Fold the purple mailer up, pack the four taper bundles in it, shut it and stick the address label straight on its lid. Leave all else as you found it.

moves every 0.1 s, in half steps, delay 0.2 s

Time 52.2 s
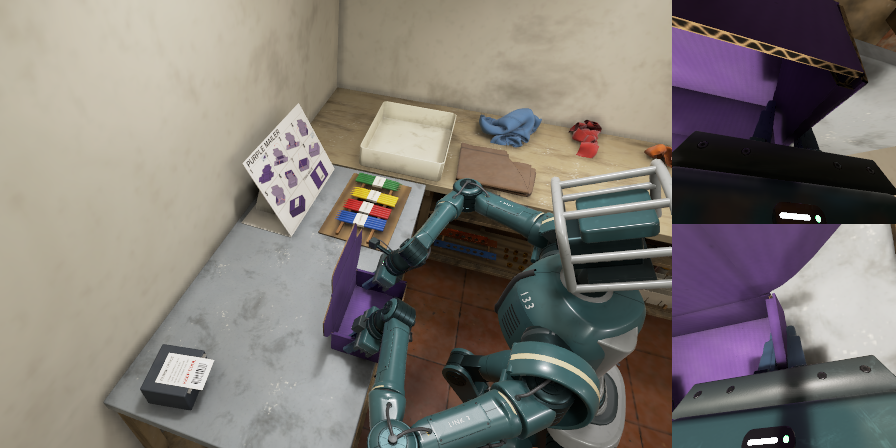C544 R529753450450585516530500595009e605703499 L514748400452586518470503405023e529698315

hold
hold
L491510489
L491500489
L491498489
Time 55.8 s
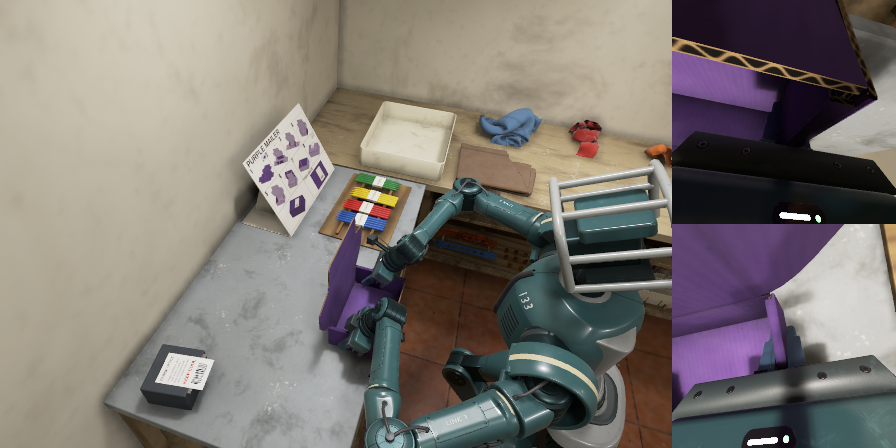C544 R529751453453586517534500594009e606702500 L510749402453586518465501406009e528698318

R509498557500510500500 L485502573499510502500e490504564
R509498557500512500500 L483502572499510502500e493502563
R510498554500510500500 L485502567500510500500e495498561
R506498533500506500500 L490502543e498502539
R503498511 Le499500516
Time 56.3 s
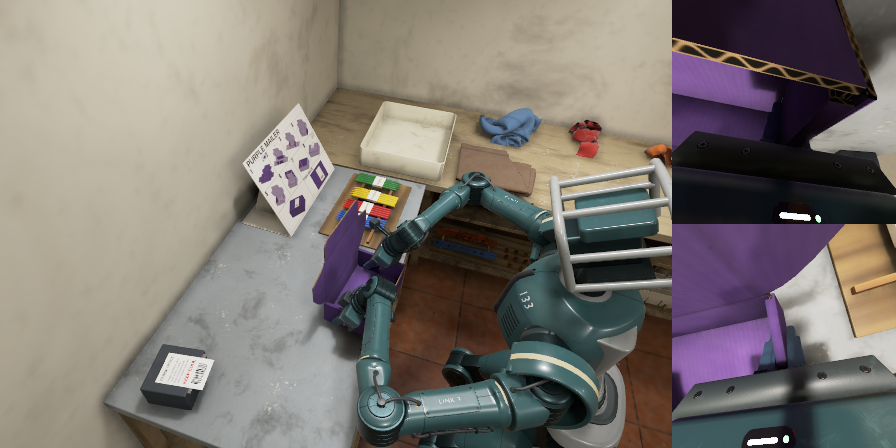C544 R531750468455586522544500590009e613700505 L506748420456587523455501411009e525697332

L497500501
hold
L498498499 B500499501
B505495506
B513488515
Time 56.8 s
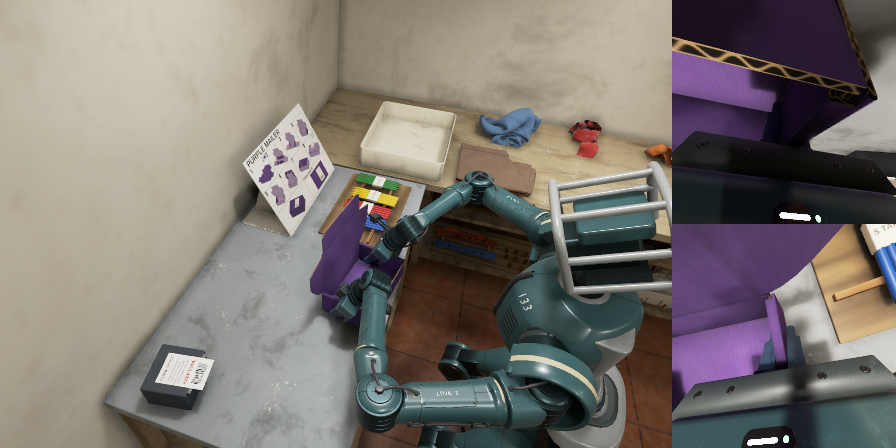C544 R532750473456586524547500588009e616701507 L505748426456586525452501412009e525697337

B522479526
B528473534
B531471538
B530472536
B526476531
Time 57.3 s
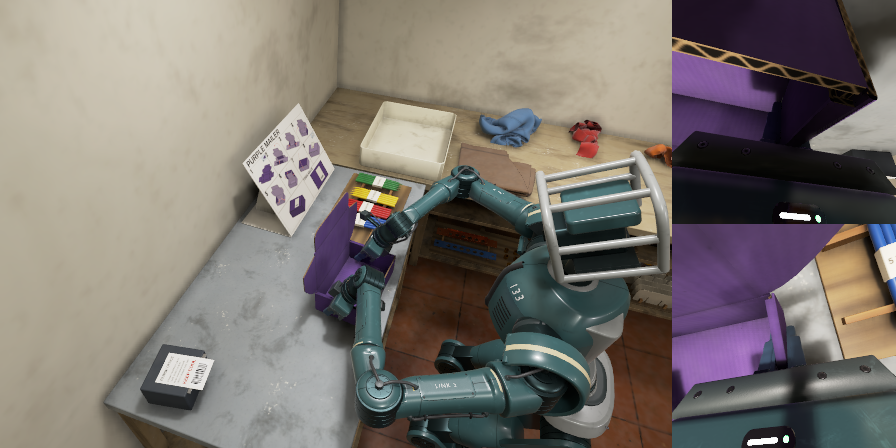C544 R523750476454586521541500591009e604701515 L500748427455586522458501409009e525697340

B518483523
B509491513
hold
hold
hold
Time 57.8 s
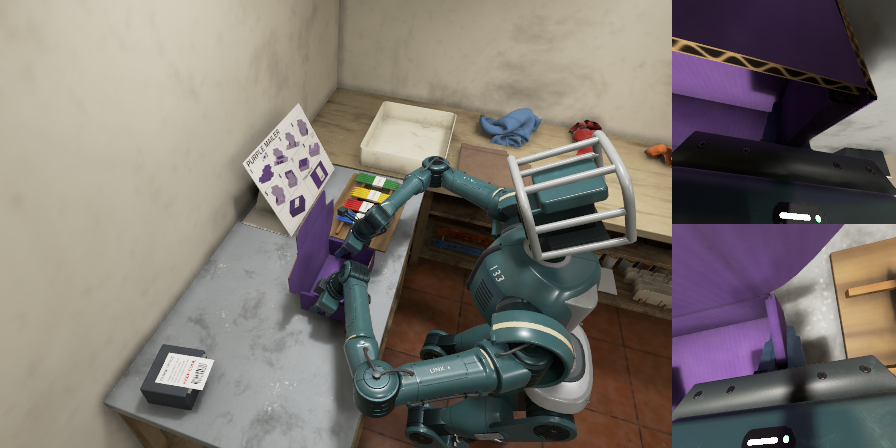C544 R509750479453587516532500595009e586701526 L490748428453587517467501406009e524697343

hold
hold
R500514500 L500514500498498499500
R499526497500498500519 L500528500497496501519
R499524497 L500524500
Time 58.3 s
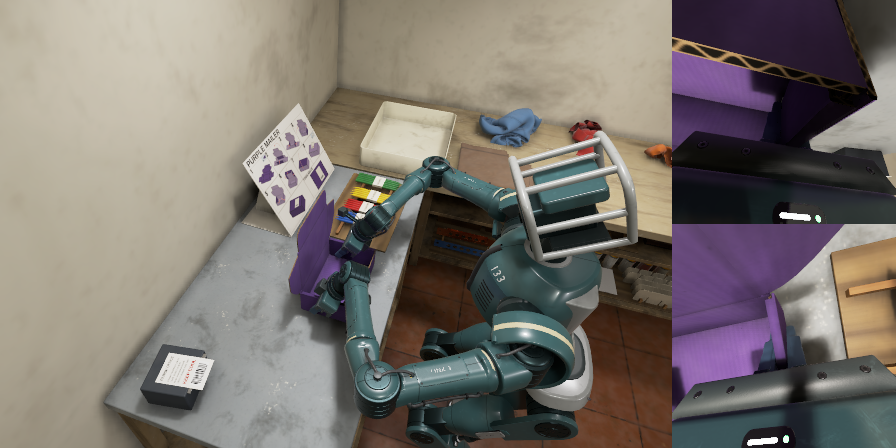C544 R509750479452586516532500595009e586701526 L491748428453586518467501406009e524697343

hold
hold
R503500499 L502498501
R507474498 L507474498
R512444495 L511444497
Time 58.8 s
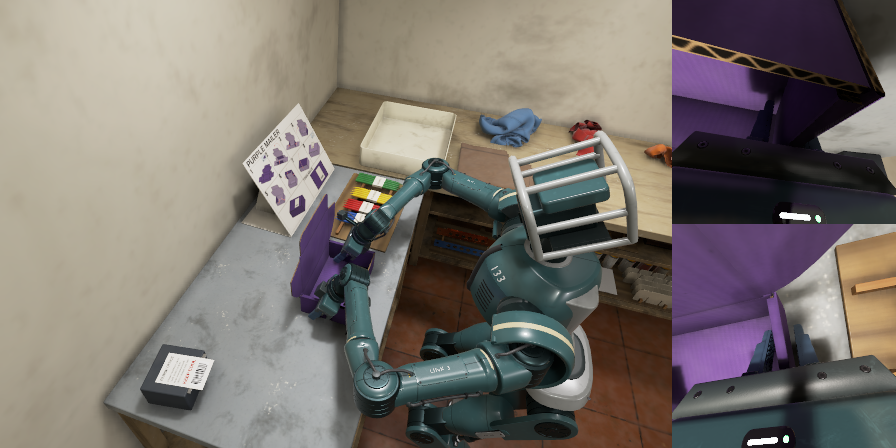C544 R509754479452587516531500595028e586703526 L491752428452586516468500405028e524699344

R514426496 L514426496500500500500
R520426496499500497540 L518426491501498496512
R553424498493500481540 L539428470506482481500
R585424504488500465537 L562430451511466466500
R585450542486500453500 L558434445515456459500
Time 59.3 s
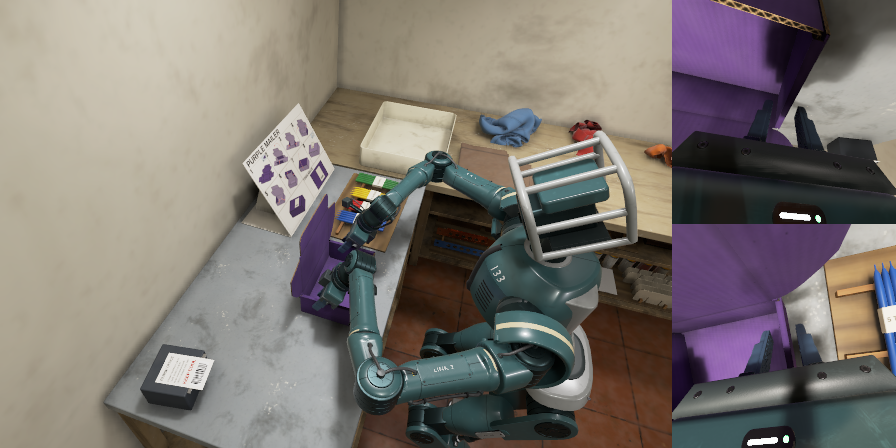C544 R513738478454588515531500595037e587696527 L495737426454587516470502405037e525692343

R565480586483500448500 L535438448516450457500
R536504612485500455500 L500444454516444457500
R513514616489500469500 L472450455517442459500
R503526608492500479500 L449456454518440464500
R501534597496500486500 L441462456515438467500
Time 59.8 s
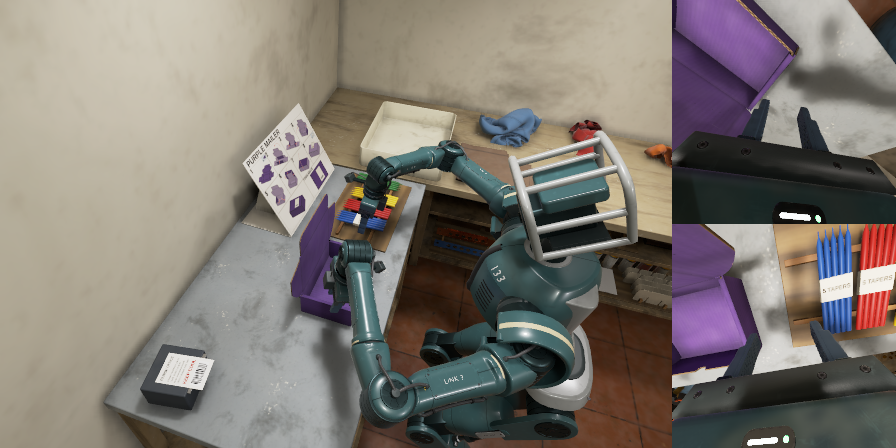C544 R529730495490599503531500595070e596691533 L503720413482597516516519403040e527687334

R498544585499500491500 L441468467512438468500
R496546578500500494500 L445474480512438468500
R497532549 L449478503510438470500
L449484522508436469500
L447488535505438470500
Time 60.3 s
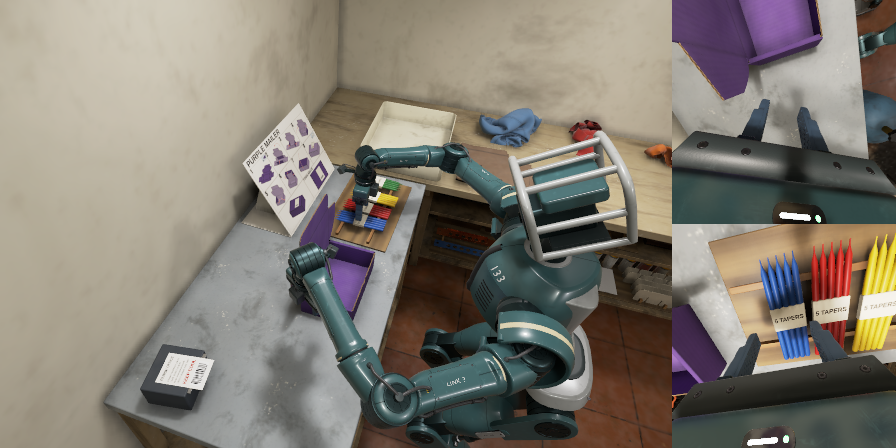C544 R529740518500600500531500595070e601695536 L488711405502597525570517430040e528686332

R500500500 L445494539505442472500
L464496528502462482500
L486498510
hold
hold
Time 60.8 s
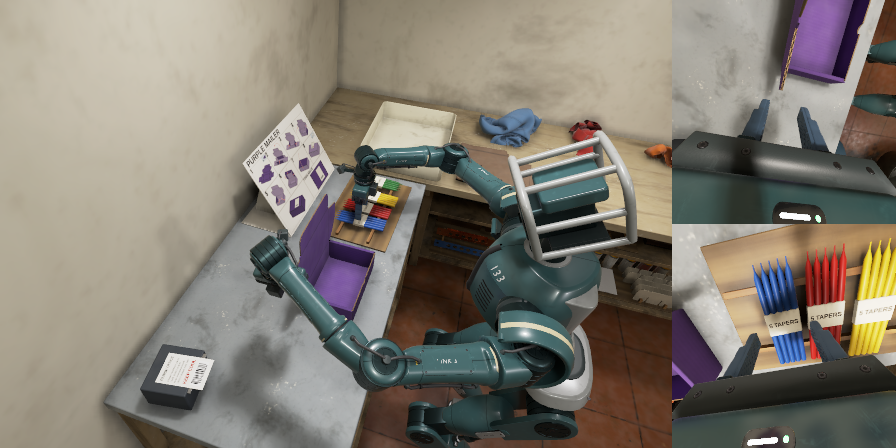C544 R529740519500600500531500595070e601695536 L477709412512594532595499468040e524683348

hold
hold
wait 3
R492522479500502500500
R486542460
R488550467
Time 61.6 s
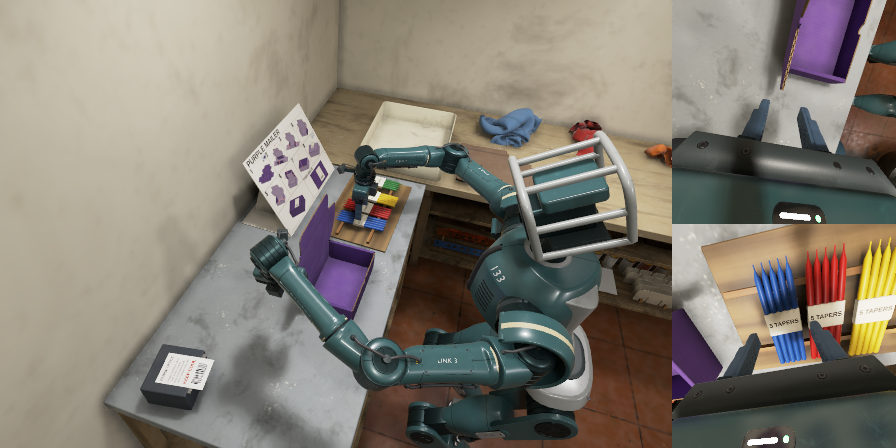C544 R528740519500600500532500595070e601695536 L477708412511594532595500468040e524683348

R494540487
R499524496
R498510493
R495510488
R496506486
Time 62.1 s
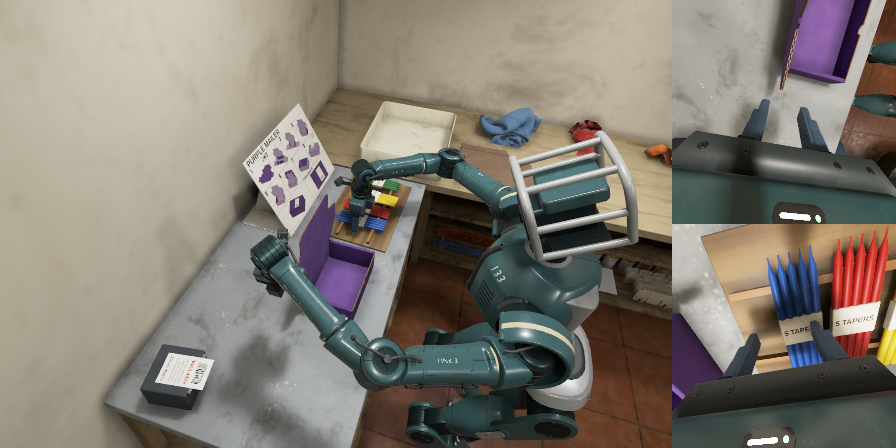C544 R526749513500600501532499595071e598699535 L477708412511594532595500468040e524683348

R499488496
R503470503 L500500500
R508464521
R512472533
R510488528
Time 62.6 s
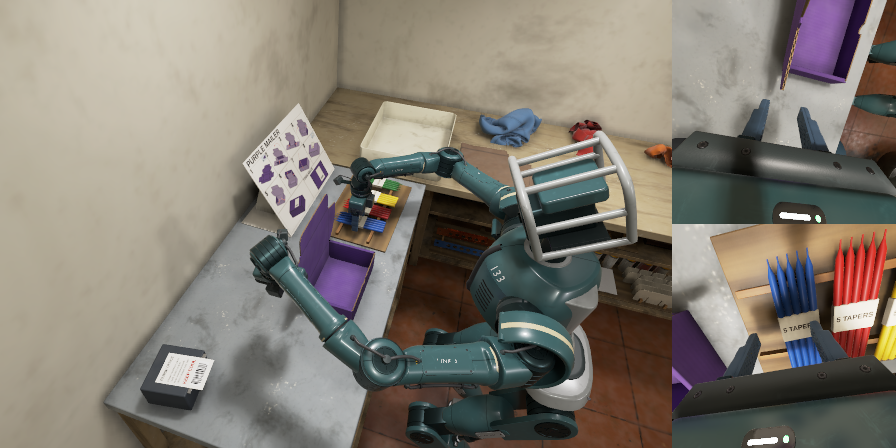C544 R526745512500600501532499595070e597698534 L477709412511594532595500468040e524683348

hold
hold
hold
R501506503500500500497 L503514518500500500490
R501514503 L507530536
R501536503 L509538545500502500500
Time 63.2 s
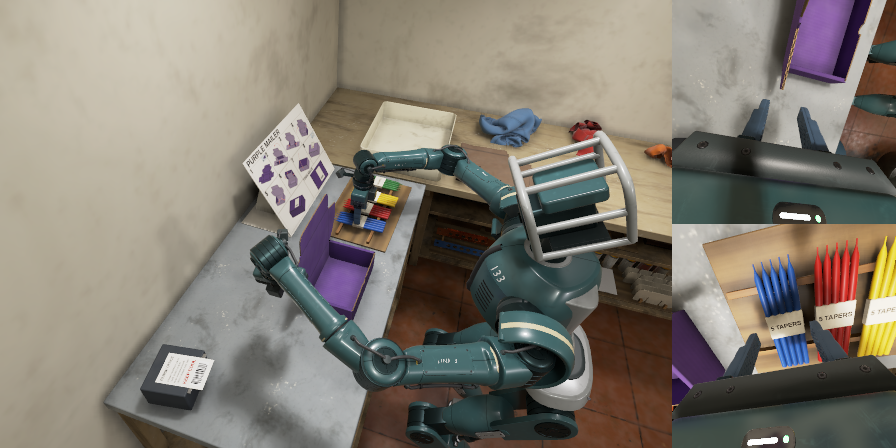C544 R528743517500600500532500595070e600696536 L477708412511594532595500468040e524683348

R499552502500500500460 L508534540500502500470
R500540500500500500460 L505520525
R500516500500500500460
R500506500500500500490 L500500500
R500506500500500500490
